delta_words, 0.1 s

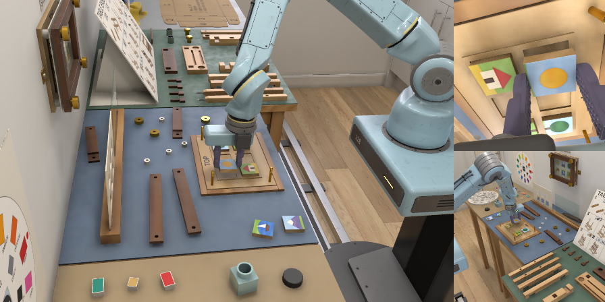R 57 600 840, -4 100 -4, -98 -4 -17, 39. Base. Camera 640, 3 56 83, 100 -6 0

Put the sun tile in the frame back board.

R down 6 tipaway 0 close 6 B500500500
